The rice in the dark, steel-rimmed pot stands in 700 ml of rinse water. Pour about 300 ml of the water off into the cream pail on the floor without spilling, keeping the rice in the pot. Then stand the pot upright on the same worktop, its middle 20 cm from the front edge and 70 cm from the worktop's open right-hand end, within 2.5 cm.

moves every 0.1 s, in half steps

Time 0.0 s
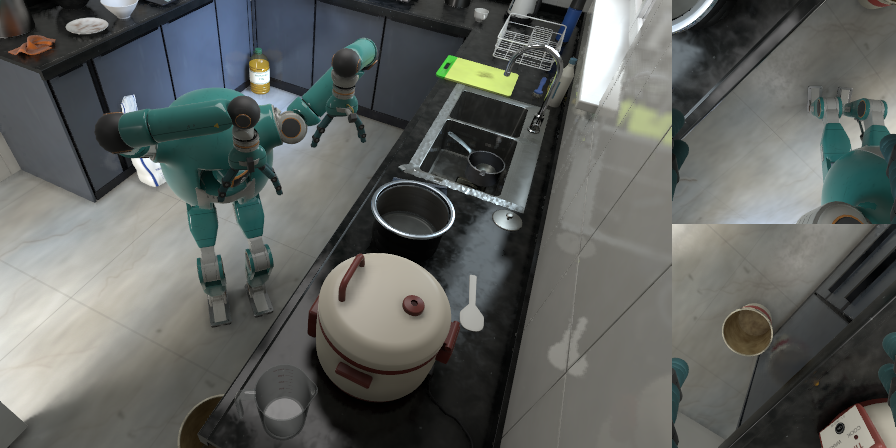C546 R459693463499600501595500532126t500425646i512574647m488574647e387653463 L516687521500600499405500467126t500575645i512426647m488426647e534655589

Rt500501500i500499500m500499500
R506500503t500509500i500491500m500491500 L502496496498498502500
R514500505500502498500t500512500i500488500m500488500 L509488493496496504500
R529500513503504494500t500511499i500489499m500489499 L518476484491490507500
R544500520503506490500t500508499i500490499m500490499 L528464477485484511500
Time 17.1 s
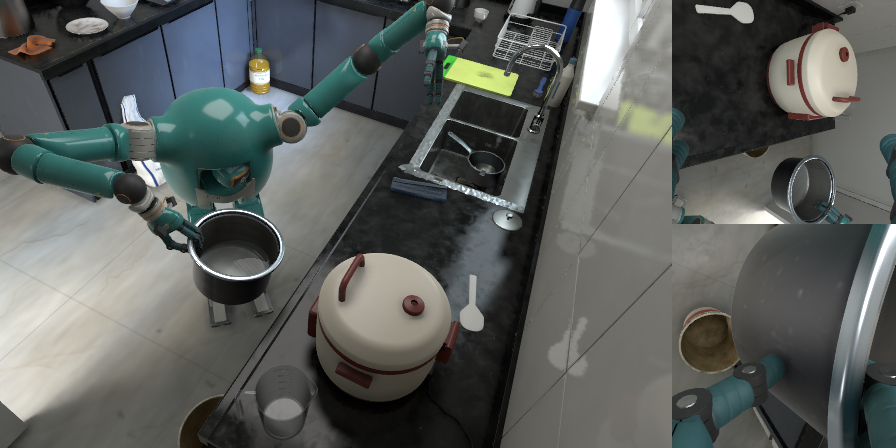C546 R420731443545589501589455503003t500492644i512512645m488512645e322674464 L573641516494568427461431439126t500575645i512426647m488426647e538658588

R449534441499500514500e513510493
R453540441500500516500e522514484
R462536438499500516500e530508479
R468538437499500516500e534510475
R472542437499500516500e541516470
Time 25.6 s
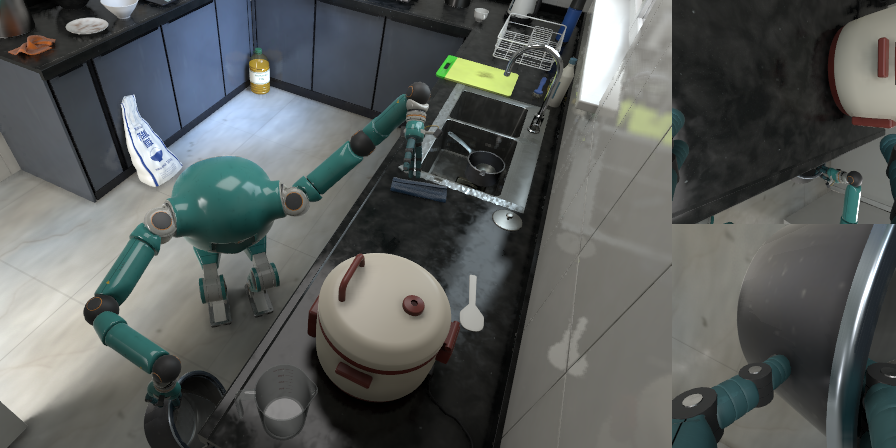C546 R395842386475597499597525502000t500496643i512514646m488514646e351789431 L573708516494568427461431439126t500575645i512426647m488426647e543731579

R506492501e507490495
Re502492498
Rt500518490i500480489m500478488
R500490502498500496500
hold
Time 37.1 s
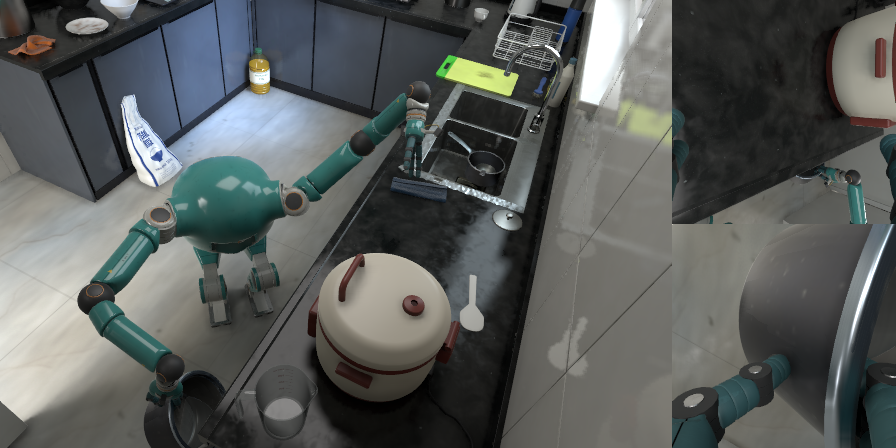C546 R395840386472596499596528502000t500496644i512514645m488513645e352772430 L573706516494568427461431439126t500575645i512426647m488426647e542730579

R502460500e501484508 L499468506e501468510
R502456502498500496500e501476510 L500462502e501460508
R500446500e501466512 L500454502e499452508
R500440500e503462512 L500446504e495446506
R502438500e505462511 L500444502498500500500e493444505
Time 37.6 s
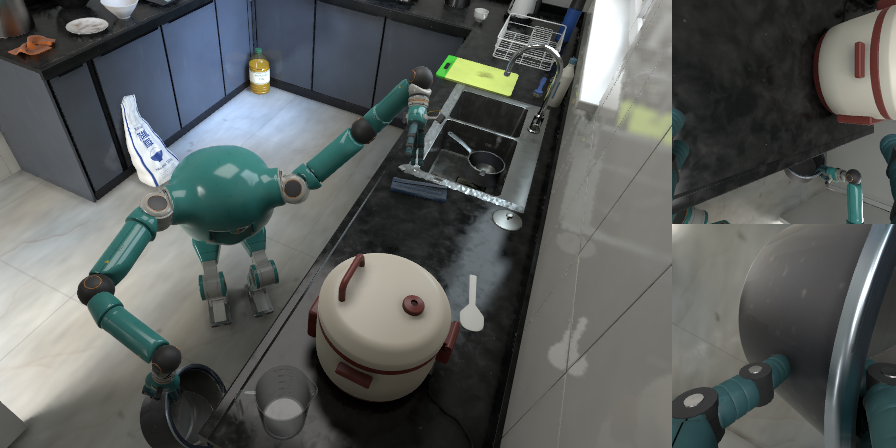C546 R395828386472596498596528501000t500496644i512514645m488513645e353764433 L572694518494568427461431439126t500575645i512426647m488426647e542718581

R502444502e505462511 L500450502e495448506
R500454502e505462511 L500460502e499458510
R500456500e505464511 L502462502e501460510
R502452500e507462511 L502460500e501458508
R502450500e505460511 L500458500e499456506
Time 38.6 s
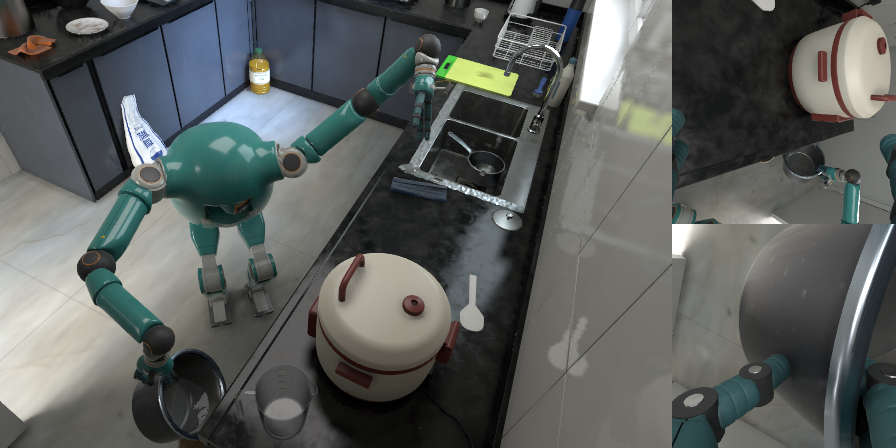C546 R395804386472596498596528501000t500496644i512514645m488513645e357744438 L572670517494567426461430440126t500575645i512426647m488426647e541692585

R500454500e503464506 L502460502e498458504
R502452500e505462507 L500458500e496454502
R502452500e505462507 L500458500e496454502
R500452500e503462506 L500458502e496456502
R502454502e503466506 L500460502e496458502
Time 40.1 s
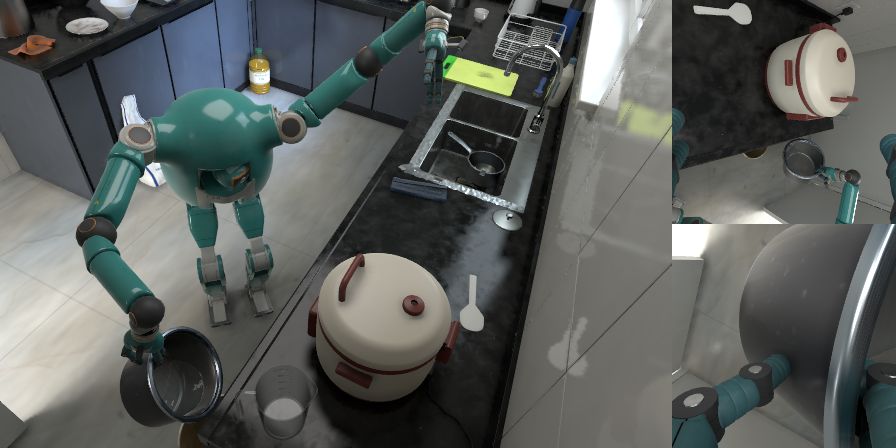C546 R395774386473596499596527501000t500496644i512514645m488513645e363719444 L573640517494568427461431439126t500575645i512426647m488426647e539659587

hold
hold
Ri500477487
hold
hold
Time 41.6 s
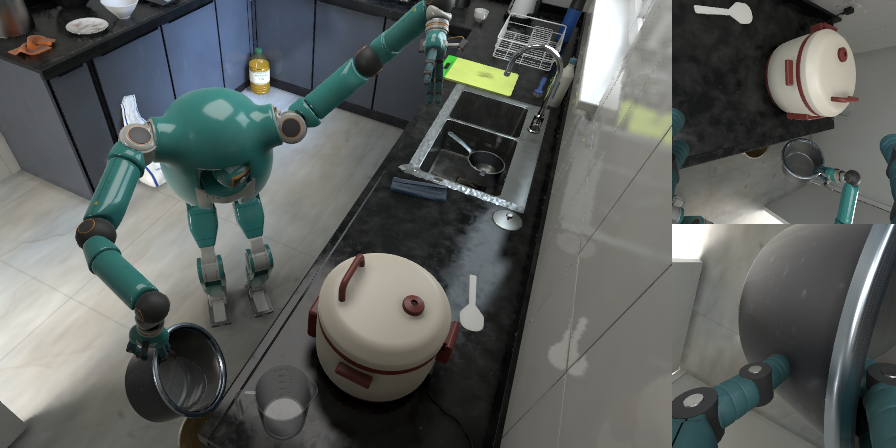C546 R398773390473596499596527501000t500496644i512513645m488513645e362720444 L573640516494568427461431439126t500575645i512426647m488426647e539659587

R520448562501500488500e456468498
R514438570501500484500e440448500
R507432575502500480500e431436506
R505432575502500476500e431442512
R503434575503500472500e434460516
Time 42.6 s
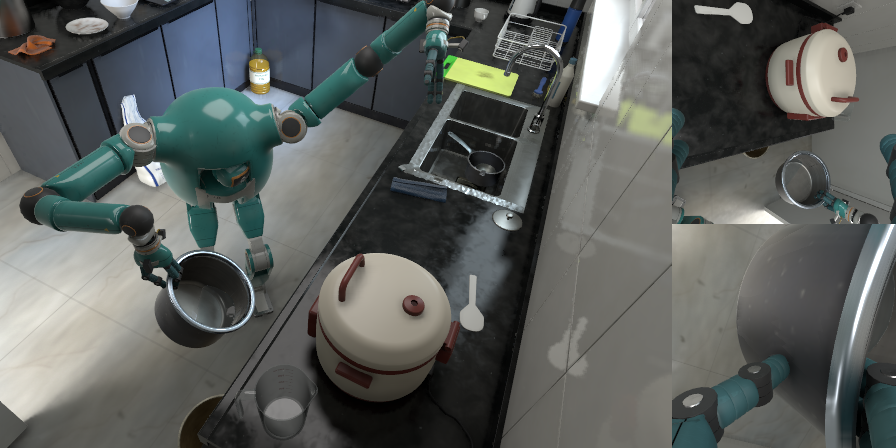C546 R406744428510599499599490501001t500496644i512513645m488513645e331702451 L573640516494568427461431439126t500575645i512426647m488426647e539659587

R534448563502504462500
R538450562502504462500e476500516
R545452560501504464500e481504512
R549454561501504466500e491500507
R555458559501504466500e502496502
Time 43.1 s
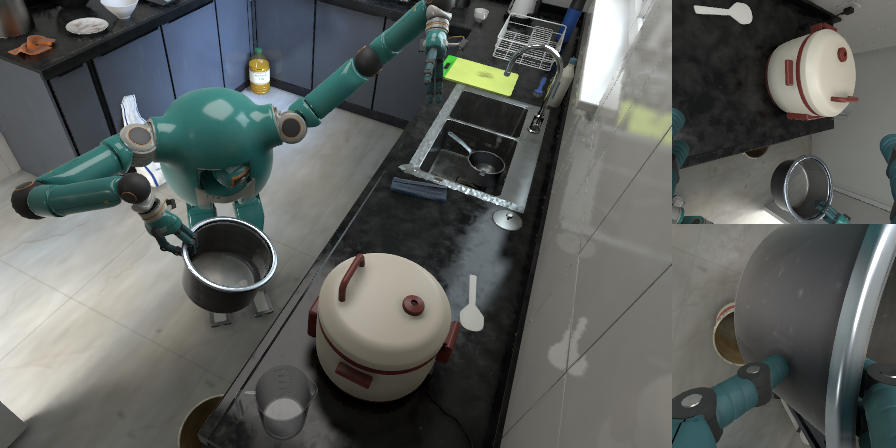C546 R418732445537593498593463498001t500495644i512513645m488513645e326701454 L573640516494568427461431439126t500575645i512426647m488426647e539658587

R561462560501504468500e513502495
R567462558501504470500e525500488
R571464557499506470500e538500483
R573472557500506474500e552502477 Le502502502
R579472556500506476500e571500474
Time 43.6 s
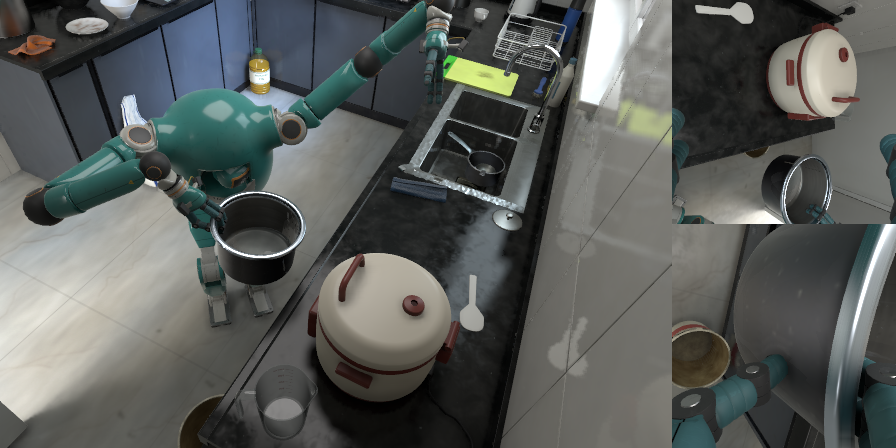C546 R437724461554584496584446493001t500494644i512512645m488513645e338701448 L573640516494568427461431439126t500575645i512426647m488426647e539659586

R585474554498506480500e585492474 Le502500504
R585482554500506484500t500518491i500480488e598496479
R590476551499506486500e608486486
R590484547501506490500e609484494
R594488543501506492500t500521490i500481489m500478487
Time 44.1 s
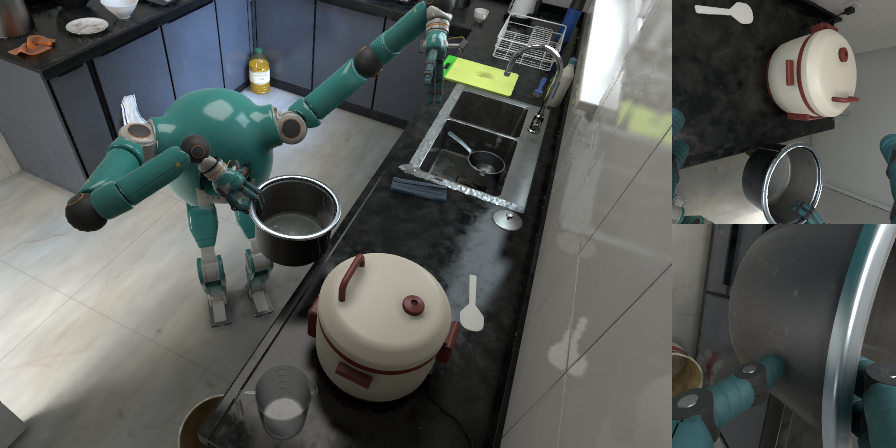C546 R462720475559580492579440489003t500492645i512511645m488512645e368697443 L573640516494568427461431439126t500575645i512426647m488426647e539659586

R597490539499506490500
R597498533499506492500
R600498529499506492500
R602504524499506492500
R601506517499506492500
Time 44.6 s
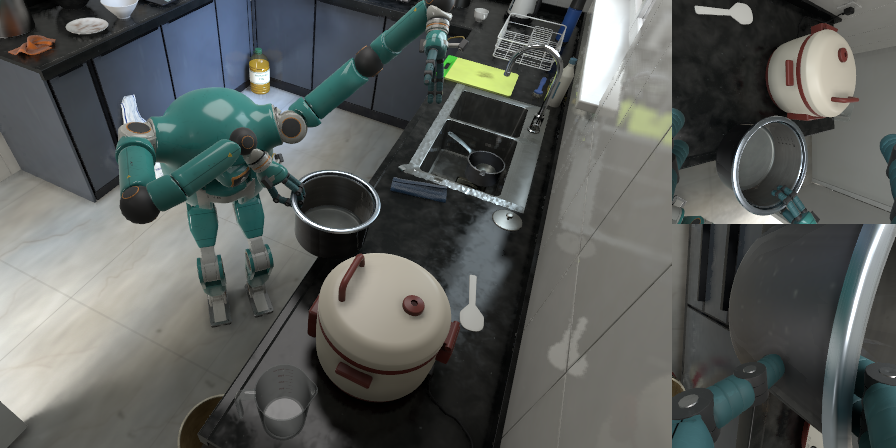C546 R491720484559580488578440484003t500492645i512511645m488512645e398694449 L573640516494568427461431439126t500575645i512426647m488426647e539659587

R599510511499504492500
R598514505499504492500e569500539
R597518499499504492500
R591518492497504490500
R584522488
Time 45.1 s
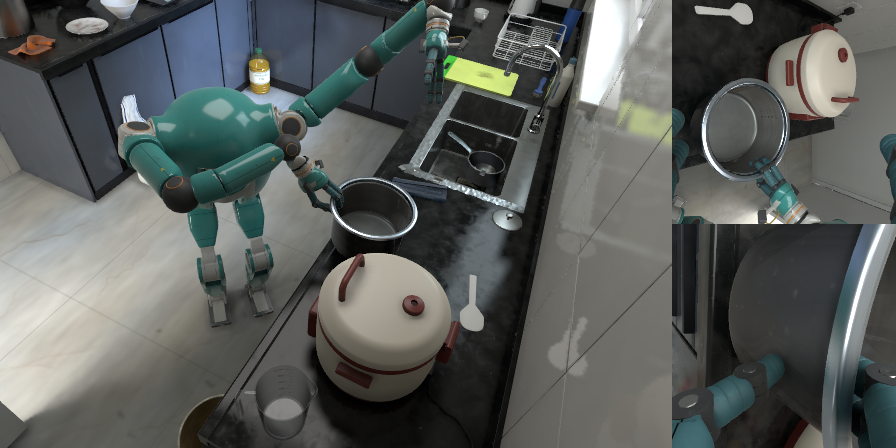C546 R518726485559580486578440481003t500492645i512511645m488512645e418695461 L573640516494568427461431439126t500575645i512426647m488426647e539659587

R576522485499502492500
R564526482
R552528481
R538530483498500498500
R523528486500500502500t500522489i500482490m500479488
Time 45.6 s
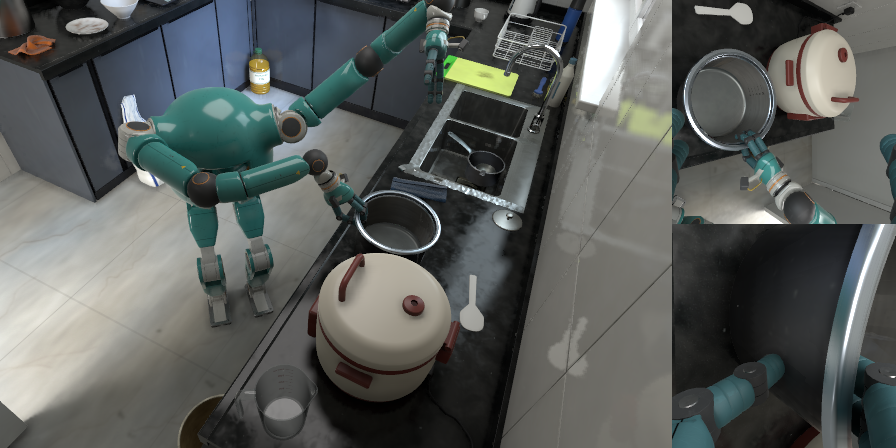C546 R535735482557581486578441480002t500492645i512511645m488512645e430699471 L573640516494568427461431439126t500575645i512426647m488426647e539659587

R511520489500502500500
R503516492
R502510496500500498500
R500508496
hold
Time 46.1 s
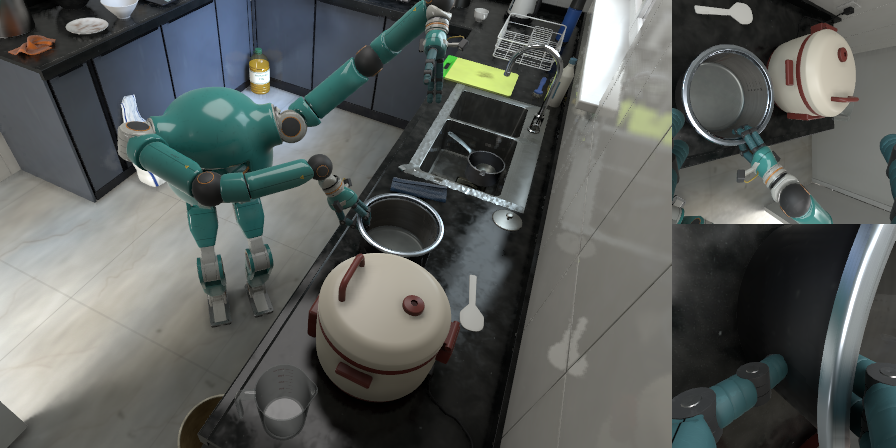C546 R537738481557581486579442480001t500494644i512512645m488513645e432701473 L573640517494568427461431439126t500575645i512426647m488426647e539659587

hold
R498496500500500496500
hold
R498496500
hold
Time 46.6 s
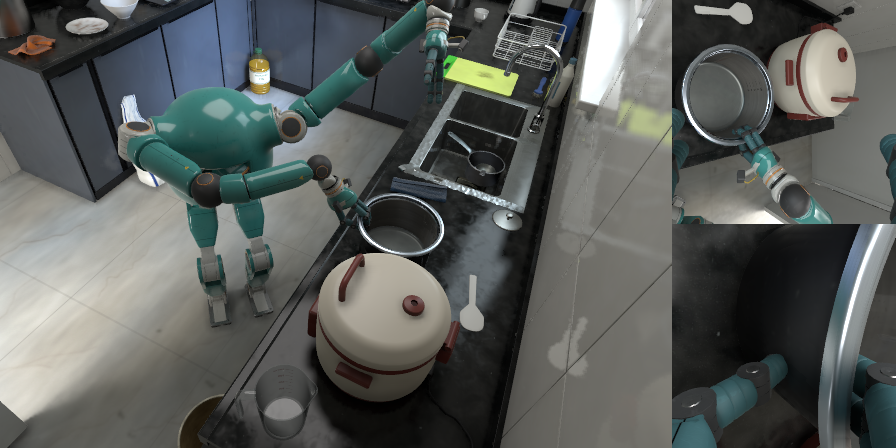C546 R537738481558581487578441480001t500494644i512512645m488513645e431701472 L573640516494568427461431439126t500575645i512426647m488426647e539659587

R498494502500500496500
hold
hold
hold
hold
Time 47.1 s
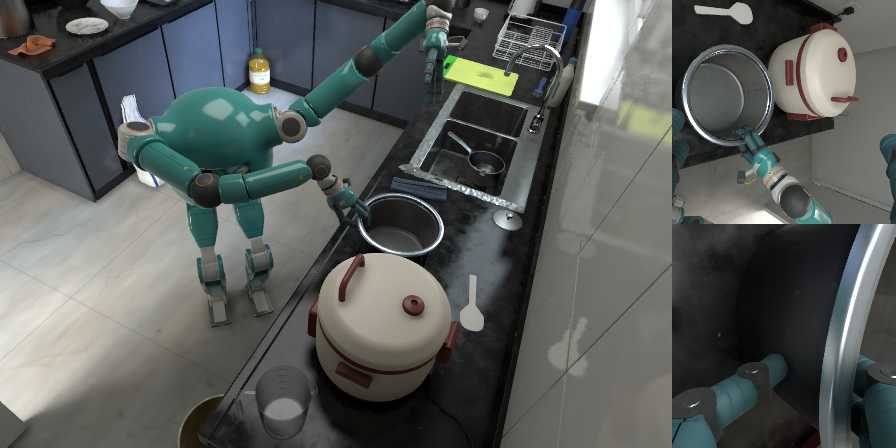C546 R536738481558580487578440479001t500494644i512512645m488513645e431701472 L573640516494568427461431439126t500575645i512426647m488426647e539659587

R502502498500500502500t500510495i500491496m500489495
Rt500499500i500501500m500500501
Rt500498500i500502500m500502500
Rt500498500i500503500m500503500
Rt500497500i500503500m500503499
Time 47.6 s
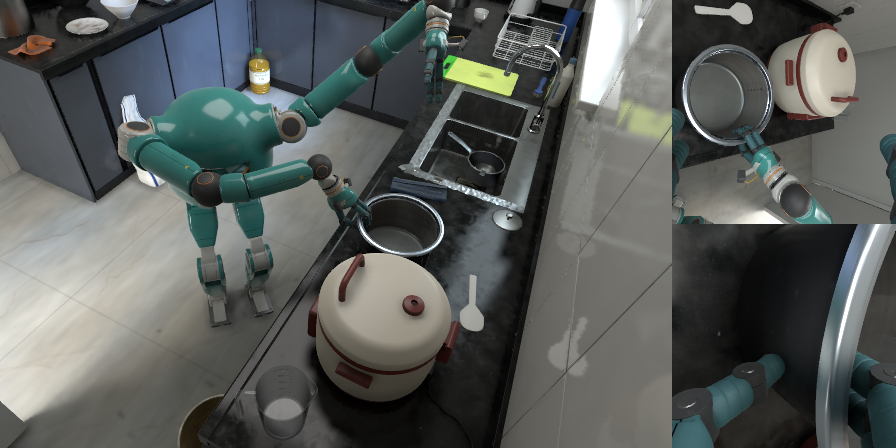C546 R537738481557581487578441480007t500491645i512515645m488515645e431701473 L573640516494568427461431439126t500575645i512426647m488426647e539659587

Rt500486500i500509500m500510500
Rt500482500i500509501m500510501
Rt500488500i500506501m500507501
Rt500496500i500501501m500501501
Rt500497501i500502501m500501501
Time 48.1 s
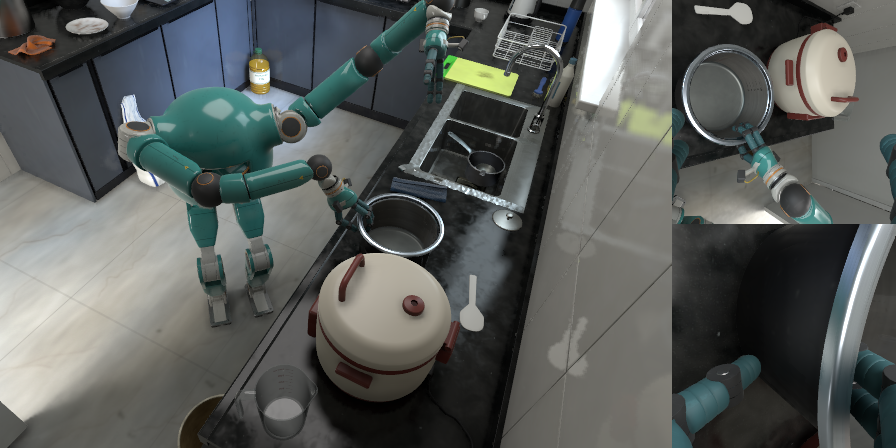C546 R537738481557581487578441480032t500476645i512523646m488525646e431701473 L573640516494568427461431439126t500575645i512426647m488426647e539659587

R498500500500500502500t500489500i500511500m500509500
R498500498498500504500t500483500i500517500m500516500
R498490498498500504500t500486500
R498474500
R496458502i500504500
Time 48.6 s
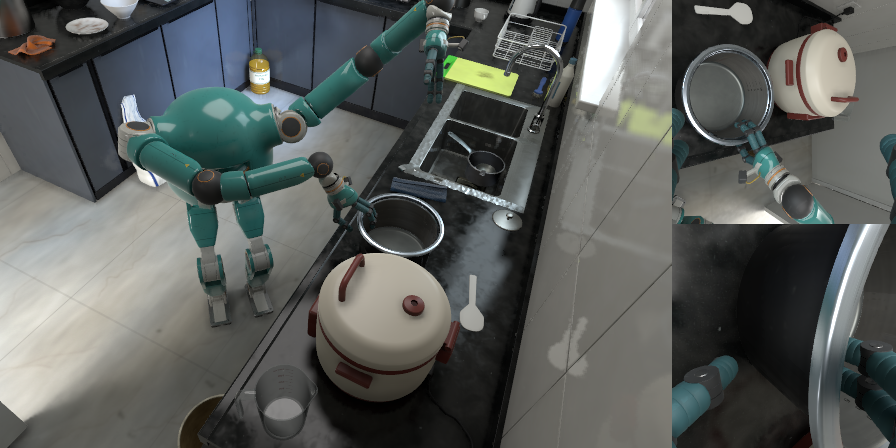C546 R536736481556582486579443480062t500460645i512538646m488539647e432699473 L573640516494568427461431439126t500575645i512426647m488426647e539659587

R494446501
R490438503
R486434503
R480432504
R473432506
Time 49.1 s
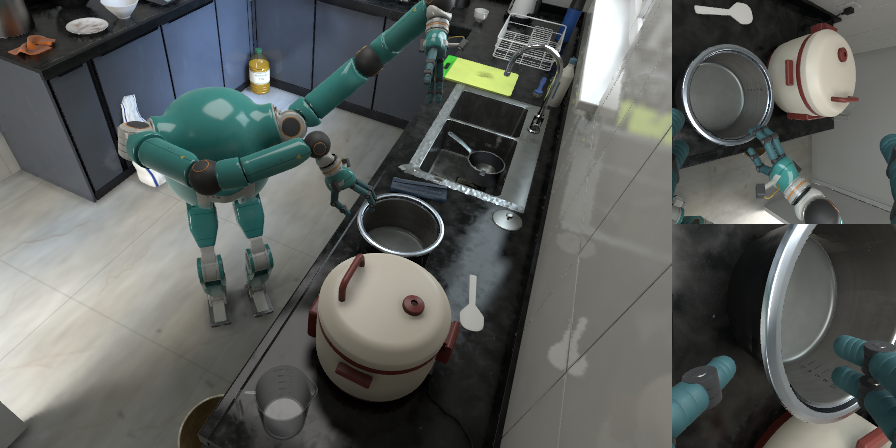C546 R533718481556582486579443480065t500458645i512541646m488540646e430690473 L573640517494568427461431439126t500575645i512426647m488426647e539659587

R467438509e479460488
R463446511
R465458509
R473472506
R486488503
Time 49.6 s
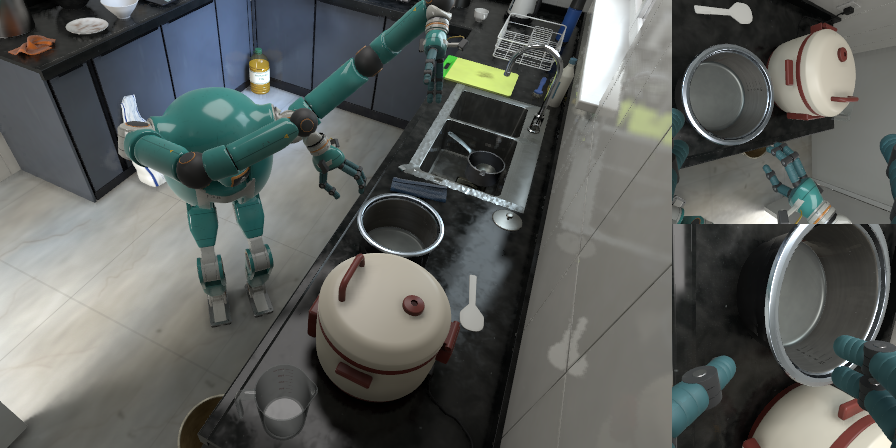C546 R524705484556582486579442480065t500458645i512541646m488540646e425683470 L573640517494568427461431439126t500575645i512426647m488426647e539659587

R496496502
hold
hold
hold
hold
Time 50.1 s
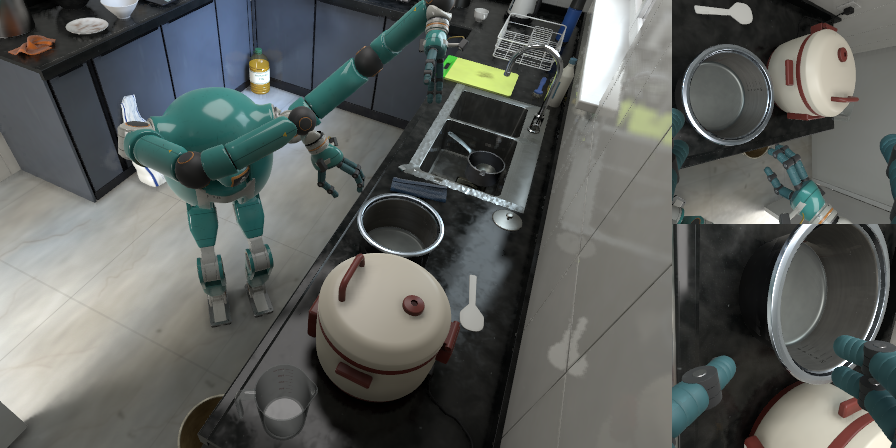C546 R523704484556582486580443480065t500458645i512541646m488540646e425682469 L573640516494568427461431439126t500575645i512426647m488426647e539659587

hold
hold
hold
hold
hold
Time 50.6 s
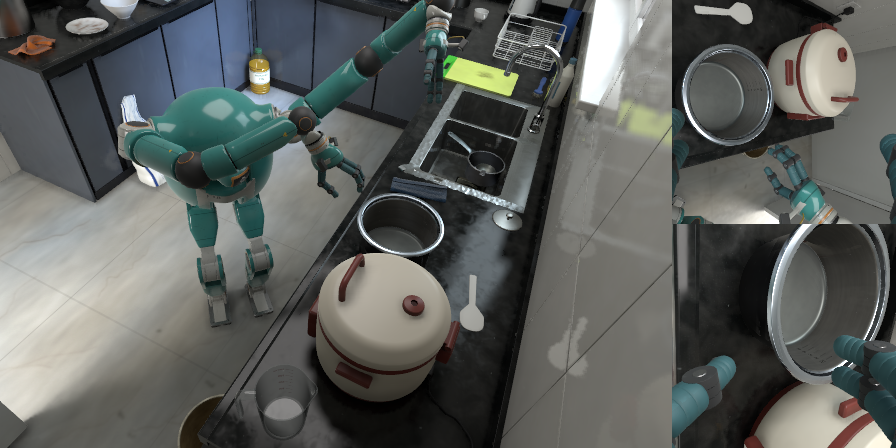C546 R523704484556582486580443480065t500458645i512541646m488540646e425682469 L573640516494568427461431439126t500575645i512426647m488426647e539659587

hold
hold
hold
hold
hold
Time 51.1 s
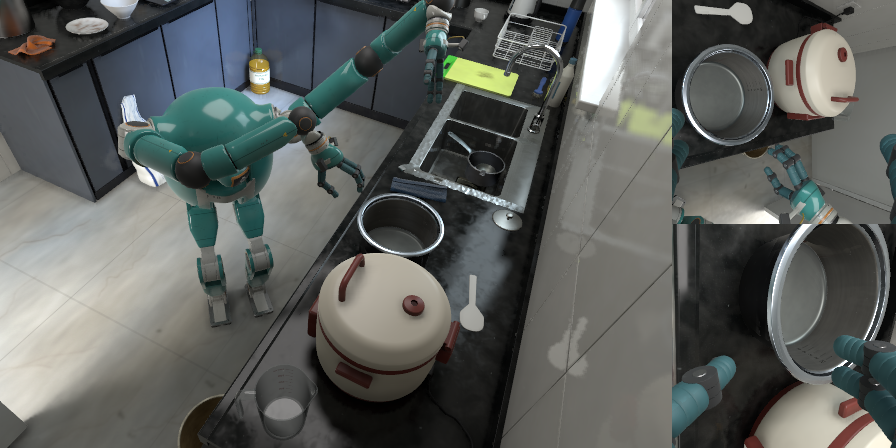C546 R523705484556582486580443480065t500458645i512541646m488540646e425682469 L573640516494568427461431439126t500575645i512426647m488426647e539659587

done
